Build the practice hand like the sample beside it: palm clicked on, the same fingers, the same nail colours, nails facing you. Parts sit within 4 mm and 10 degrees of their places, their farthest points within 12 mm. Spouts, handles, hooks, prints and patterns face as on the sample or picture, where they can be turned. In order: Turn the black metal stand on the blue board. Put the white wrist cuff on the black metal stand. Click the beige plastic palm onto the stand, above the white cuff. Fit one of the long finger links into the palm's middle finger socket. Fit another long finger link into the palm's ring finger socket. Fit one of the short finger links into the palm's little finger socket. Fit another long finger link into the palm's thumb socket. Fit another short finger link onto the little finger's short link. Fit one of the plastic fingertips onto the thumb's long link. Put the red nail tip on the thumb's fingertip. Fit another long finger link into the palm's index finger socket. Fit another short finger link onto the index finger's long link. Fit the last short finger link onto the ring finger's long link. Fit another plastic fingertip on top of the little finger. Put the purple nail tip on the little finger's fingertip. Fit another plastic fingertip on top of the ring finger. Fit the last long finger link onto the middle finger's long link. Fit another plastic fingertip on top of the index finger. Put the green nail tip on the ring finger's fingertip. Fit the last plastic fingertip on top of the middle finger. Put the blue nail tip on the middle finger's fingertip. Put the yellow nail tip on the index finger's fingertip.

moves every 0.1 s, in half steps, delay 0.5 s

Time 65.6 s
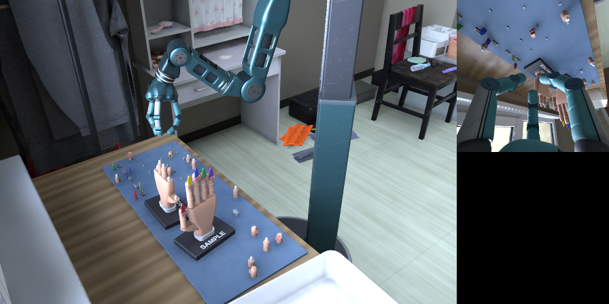C532 R444651524496588453582476448029t500477652i520511652m480511652e513631557

R495560558476502503500
R496550542484500503500
R497542527490500502500
R498528513
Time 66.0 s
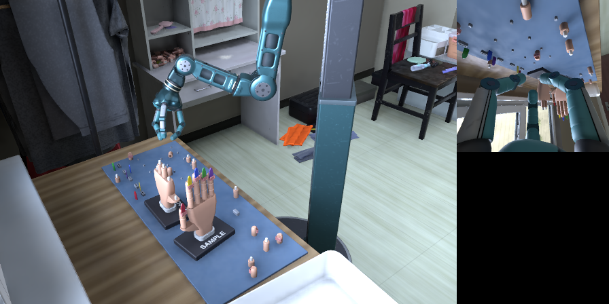C532 R443666541493573432582466454029t500477652i520511652m480511652e525634566

R501516504
R500506500500500500500
hold
R500500500
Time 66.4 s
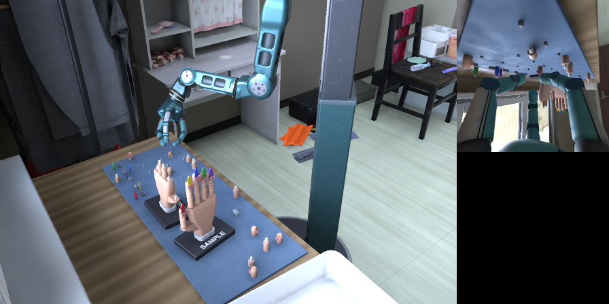C532 R442678552491561421583461460029t500477652i520511652m480511652e525633569

hold
hold
R500506500
R500514500500502502500
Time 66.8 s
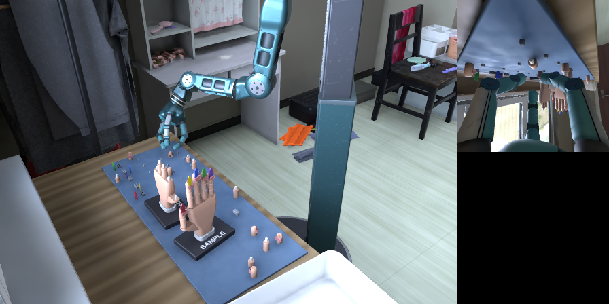C532 R442681553491560421583460461029t500477652i520511652m480511652e523633570

R500520500
R500522500
R500520500
R500516500
R500512500
R498508500
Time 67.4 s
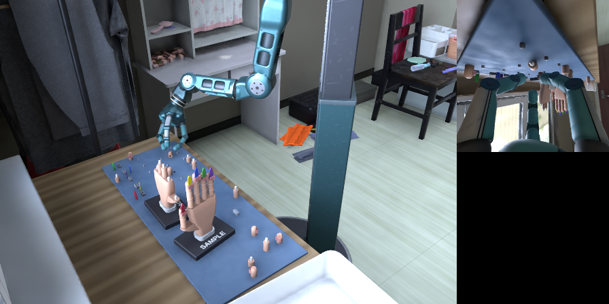C532 R442683553491560421583460460029t500477652i520511652m480511652e524633570

hold
hold
Rt500499500
hold
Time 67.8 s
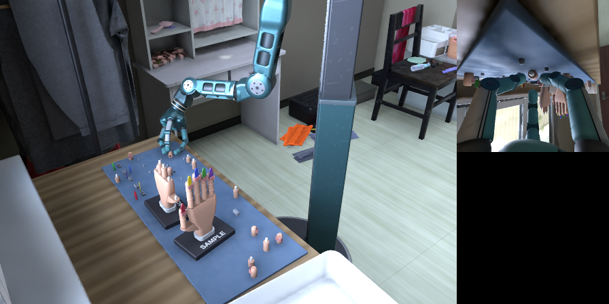C532 R442687553490560421583461460029t500477652i520511652m480511652e523633570

hold
Rt500504500i497498500m504498500
hold
Rt500504500m504498500
Rt500504500i497498500m504498500
Rt500504500m504498500
Rt500504500i497498500
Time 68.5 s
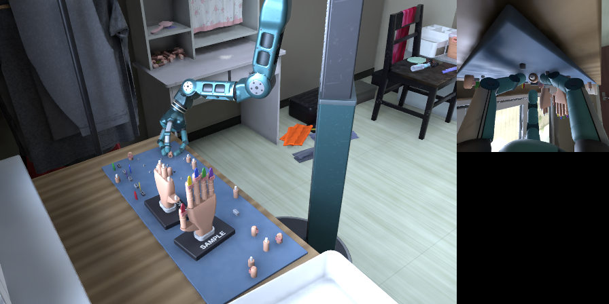C532 R442688553490560421583461460029t500477652i520511652m480511652e523633570

Rt500501500i499500500m501500500
Rt500503498i496497498m504498498
Rt500505497i493496496m506497496
hold
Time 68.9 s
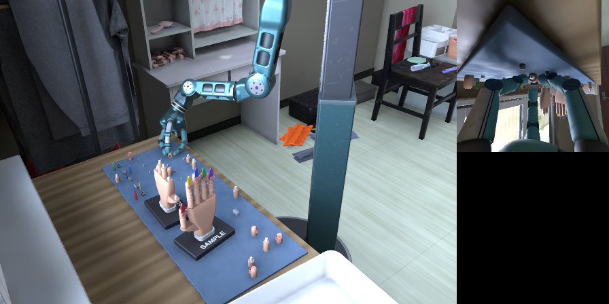C532 R442688553490560421583461460019t500483652i516509652m485509652e523633570

Rt500505498i493496497m504498498
hold
hold
R500484500502498500500m501499500
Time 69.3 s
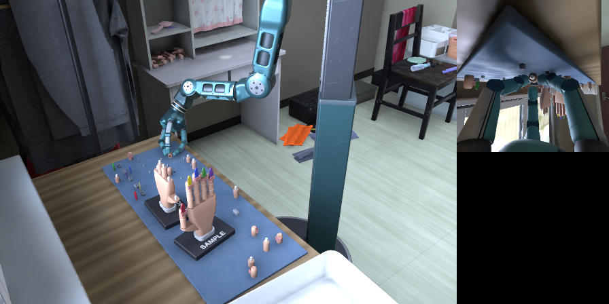C532 R442688553490560421583461460014t500484652i515509652m489507651e523633570

R500466500508496498500t500506498
R500458498520492498500
R499456496531486500500
R499454496539482500500
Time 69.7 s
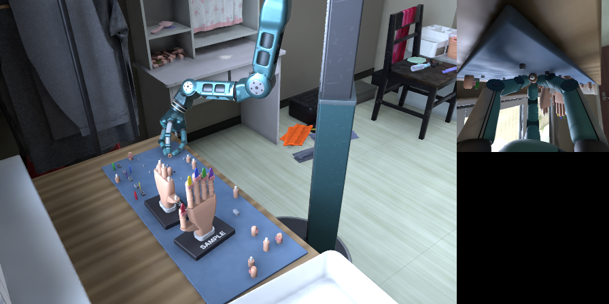C532 R442688553490560421583461460010t500485652i514508652m493504648e523633570

R499452496543480502500
R500452492544480504500
R502454487544480506500
R503456483544478508500
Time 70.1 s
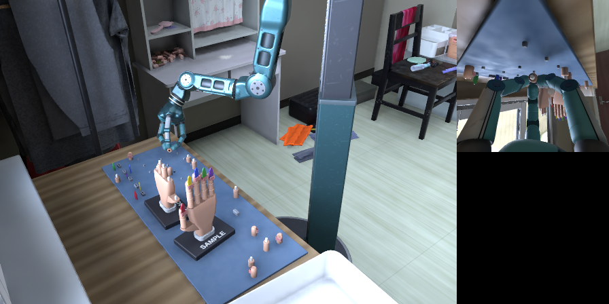C532 R442681553494568427584464460009t500485652i514508652m494503649e524633569

R505456483542478508500
R507458482543480510500
R506458480543480512500
R508460478542480514500
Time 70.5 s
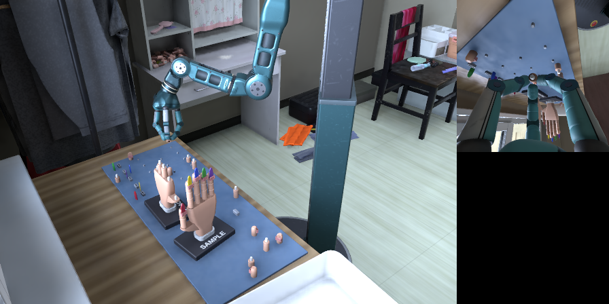C532 R442671553501588452590479463009t500485652i514508652m494503648e522633567

R507462476540480515500
R511474473536482515500
R511484471531484514500
R508498478525488511500
